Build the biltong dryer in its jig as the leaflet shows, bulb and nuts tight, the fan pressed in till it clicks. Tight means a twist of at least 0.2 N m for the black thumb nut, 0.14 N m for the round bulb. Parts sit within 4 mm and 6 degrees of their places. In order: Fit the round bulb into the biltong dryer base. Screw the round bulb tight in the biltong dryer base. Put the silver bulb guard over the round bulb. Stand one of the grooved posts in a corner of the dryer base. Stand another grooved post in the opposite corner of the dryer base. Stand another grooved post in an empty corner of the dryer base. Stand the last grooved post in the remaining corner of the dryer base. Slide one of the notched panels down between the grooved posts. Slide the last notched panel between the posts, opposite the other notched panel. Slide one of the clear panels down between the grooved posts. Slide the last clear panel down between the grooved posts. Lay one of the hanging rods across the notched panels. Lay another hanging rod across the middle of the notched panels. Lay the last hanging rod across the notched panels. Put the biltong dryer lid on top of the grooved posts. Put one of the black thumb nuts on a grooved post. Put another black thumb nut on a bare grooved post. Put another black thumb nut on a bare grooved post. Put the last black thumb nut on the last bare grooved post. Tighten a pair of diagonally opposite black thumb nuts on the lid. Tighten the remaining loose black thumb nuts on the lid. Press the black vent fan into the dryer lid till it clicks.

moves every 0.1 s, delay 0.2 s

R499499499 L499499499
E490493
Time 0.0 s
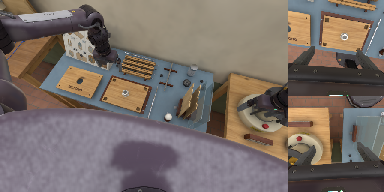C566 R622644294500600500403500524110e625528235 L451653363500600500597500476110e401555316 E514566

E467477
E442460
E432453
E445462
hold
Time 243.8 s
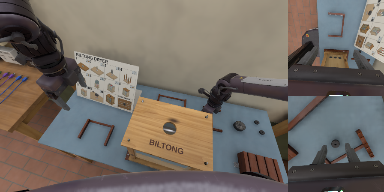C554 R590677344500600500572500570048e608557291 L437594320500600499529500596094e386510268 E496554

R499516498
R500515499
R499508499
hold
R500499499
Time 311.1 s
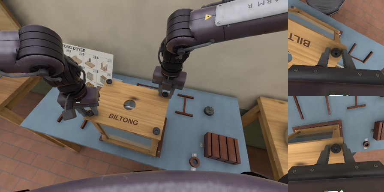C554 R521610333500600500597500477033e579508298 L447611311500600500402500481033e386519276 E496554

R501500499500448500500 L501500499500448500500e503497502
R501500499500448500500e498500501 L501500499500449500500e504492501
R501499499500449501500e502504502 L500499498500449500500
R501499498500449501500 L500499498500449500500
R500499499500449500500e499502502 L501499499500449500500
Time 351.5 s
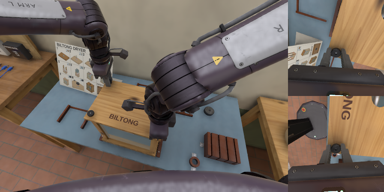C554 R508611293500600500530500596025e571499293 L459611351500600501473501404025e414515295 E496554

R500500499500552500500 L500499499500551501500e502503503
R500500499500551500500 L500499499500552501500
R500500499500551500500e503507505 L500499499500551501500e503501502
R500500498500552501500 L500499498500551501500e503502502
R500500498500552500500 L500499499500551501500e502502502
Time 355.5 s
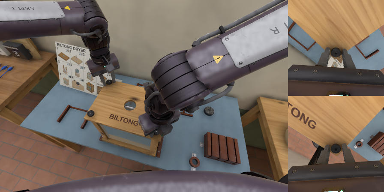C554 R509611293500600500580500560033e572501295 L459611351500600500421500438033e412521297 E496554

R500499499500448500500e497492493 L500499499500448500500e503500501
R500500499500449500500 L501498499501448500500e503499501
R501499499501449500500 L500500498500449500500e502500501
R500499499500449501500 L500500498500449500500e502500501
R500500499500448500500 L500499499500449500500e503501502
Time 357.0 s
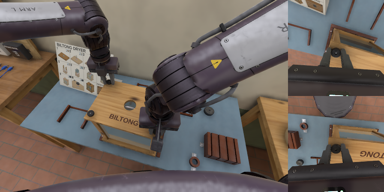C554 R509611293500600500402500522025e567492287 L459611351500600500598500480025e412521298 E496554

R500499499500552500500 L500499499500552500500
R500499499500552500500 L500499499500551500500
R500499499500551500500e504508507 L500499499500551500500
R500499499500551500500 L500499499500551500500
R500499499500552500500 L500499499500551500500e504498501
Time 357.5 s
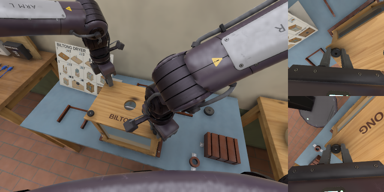C554 R508611293500600500462500593025e569496291 L459611351500600500540500408025e414516296 E496554

R500499499500552500500 L500499499500552500500e501503502
R500499499500551500500 L500499499500551500500
R500499499500551500500e503507505 L500499498500551501500e503501502
R500499499500551500500 L500499498500551501500e501504503
R500499498500552500500 L500499498500552500500
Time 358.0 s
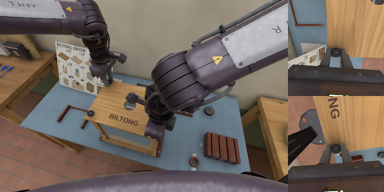C554 R508611293500600500556500583025e572500294 L459611351500600500446500416025e415515295 E496554

R500499498500552500500 L500499498500552500500e502502502
R500499498500551500500 L500499498500551501500
R500499499500551500500e503507505 L500499499500551501500e503502503
R500499498500552500500 L500499498500552501500
R500499498500552500500e502507504 L500499498500551501500e502503502
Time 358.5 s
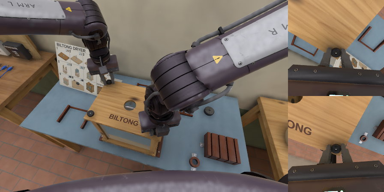C554 R508611293500600500600500500025e573504297 L459611351500600501400500497025e414515295 E496554

R500499499500551500500 L500499499500551501500
R500499499500551500500 L499499499500551501500e503501502
R500499499500552500500 L499499499500552501500e502503503
R500499499500552500500 L499499499500552501500
R500499499500551500500e503507503 L499499499500551501500e503500501
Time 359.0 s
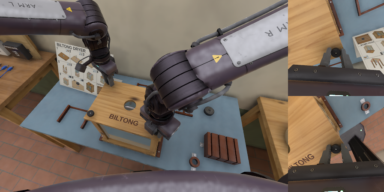C554 R508611293500600500563500423025e575507299 L459611351500600500434500575025e414515295 E496554

R500499499500551500500 L499499499500551501500e502502502
R500499499500552500500 L499499499500551500500e501503502
R500499499500552500510 L499499499500551500510
R500499499500551500508 L499499499501552501508
R500499499500548500500e501506503 L499499499501548501500
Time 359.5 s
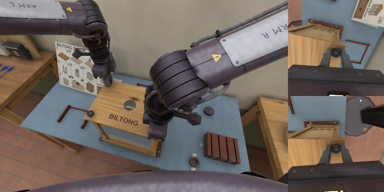C554 R509611293500600500462500408025e576512302 L459611351500600500535500594025e415514295 E496554

R500499499500530500500 L499499499500530500500
hold
R500500498500501500500
R500500498
hold
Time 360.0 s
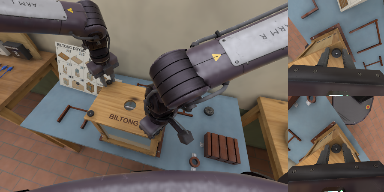C554 R509611293500600500425500434033e577514302 L459611351500600500573500568033e417511294 E496554

hold
hold
R500499499500479500500 L501499499500478500500
R500499499500457500500e499494497 L501499499500457500500
R500500499501449500500 L499500499500449500500
R500500499501448500500 L499500498500449500500
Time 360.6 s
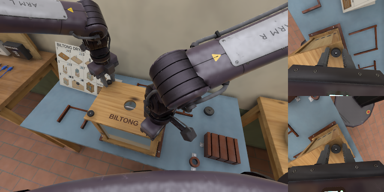C554 R508611293500600500449500414033e576513302 L459611351500600500548500588033e416514295 E496554

R500499499500448500500e498493496 L500499498500449500500
R500499499500449500500 L500499499501449500500
R500500498500449500500 L500500499500449500500
R500500498500448500500e498493496 L500500499500448500500
R500499499500448500500 L500499499500448500500e502503502
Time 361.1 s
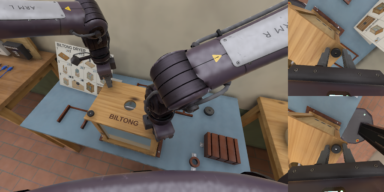C554 R509611293500600500534500406033e575510300 L459611351500600500463500593033e412519297 E496554

R501499499501449500500 L500499498500449500500e503499501
R501499498500449500500 L501499498500449500500e503498501
R501499499500449500500 L501500498500449500500
R500500500500449500500 L500499499500449500500e503501502
R500500499500449500500 L500500499500449500500
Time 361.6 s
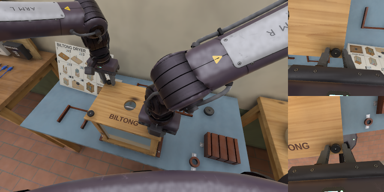C554 R509611293500600500597500476033e574505298 L459611351500600500402500521033e411521297 E496554

R500499499500448500500e497492494 L500499499501449500500e503499501
R500499499501448500500 L500499498500449500500
R500499498501449501500 L501498498500448500500e504498501
R500500498500449500500 L500500499500448500500
R500499499500448500500e495492495 L500499499500449500500e503501502
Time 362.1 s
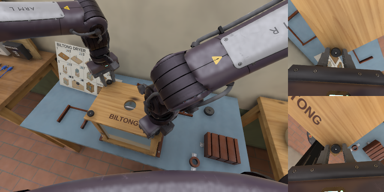C554 R509611293500600501567500574033e572501295 L459611351500600500435500424033e412521297 E496554

R500499500500448500500 L500500498500449500500e503500501
R500500499500449500500 L500499499500449500500e504499501
R500500498500449500500 L500500498500449500500e503501502
R501499499500449500500 L500499499500448500500e502500501
R500499499500448500500 L500499499500448500500e503501502
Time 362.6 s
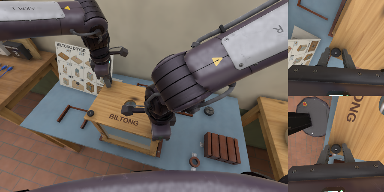C554 R508611293500600500476500597033e570496291 L459611351500600500526500403033e412521297 E496554

R500499499500448500500 L501499499500449500500e501503502
R500499499500449500467 L501499499500449500467e502501501
R500500499500449500500 L500500499500448500500
R501500499500452500500 L500499499501452500500e501501501
R501499499500470500500 L500499498500471500500
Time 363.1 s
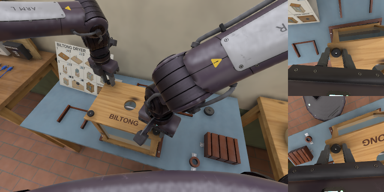C554 R508611293500600500406500534033e567492288 L459611351500600500595500468032e412522298 E496554

R500499499500493500500 L500499499500493500500
R500500499500520500500 L500499499500520500500e505493499
R500500499500542500500e503505505 L500499499500541500500
R500500499500551500500 L500499499500550500500
R500500499500552500500 L500499499500552500500
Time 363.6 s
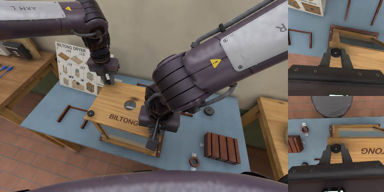C554 R508611293500600500408500539024e567492288 L459611351500600500593500463025e413519297 E496554

R500500499500551500500 L500499499500552500500
R500500499500551500500e504507507 L500499499500551500500
R500500499500552500500 L500499499500551500500e504498501
R500500499500552500500 L500499499500551500500e500503502
R500500499500551500500 L500499499500551500500e500504502
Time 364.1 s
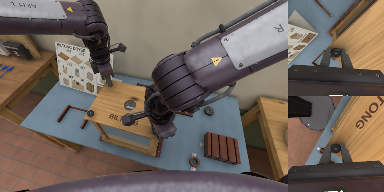C554 R508611293500600500472500596024e569496291 L459611351500600500531500405025e415515296 E496554

R500500499500551500500 L500499499500551500500
R500500499500552500500 L500499499500552500500e503500501
R500500499500552500500 L500499499500552501500e502501502
R500500499500551500500 L500499499500551500500e500503502
R500500499500551500500 L500499499500551500500
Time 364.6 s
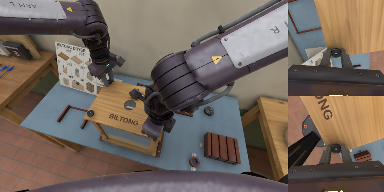C554 R508611293500600500571500570024e572501295 L459611351500600500431500428025e415515296 E496554

R500500499500552500500e504507505 L500499499500551501500e503501501
R500500499500552501500 L500499499500551501500
R500500499500551500500 L500499499500552500500e501502502
R501500499500551500500 L500499499501552500500
R501500499500552500500e504507504 L500499499500551500500e501501501
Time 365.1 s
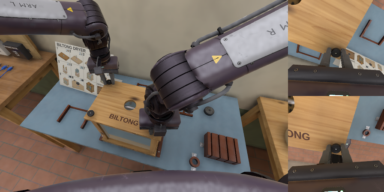C554 R508611293500600500598500481024e573505298 L459611351500600500401500517025e415515296 E496554

R501500499500552500500 L500499499500551501500e501504502
R501500499500552500500 L500499499501552500500
R501500499500553500500 L500499499501552500500e502500501
R501500499500553500500 L500499499500552501500e502501502
R500500498500553500500 L500499499500552501500e501503502
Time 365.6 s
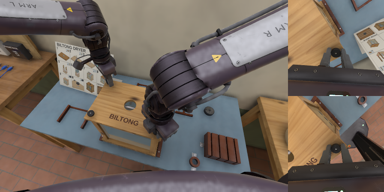C554 R509611293500600500539500408025e575509300 L459611351500600500458500591025e415515296 E496554

R500499498500552500500 L500499499500553500500
R500499499500552500500e502507503 L500499499500552500500
R500499499500553500500 L500499499501552500500
R500500499500550500500 L500499499500550500500
R500500499500531500500e501503502 L500499498500532500500
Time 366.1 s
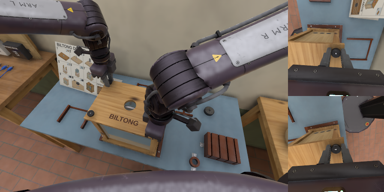C554 R509611293500600500446500416025e576513302 L459611351500600501551500586026e416512295 E496554

R500500499500512500500
L500499498500502500500
hold
R500500499500501500513 L500499499500501500514
hold
hold
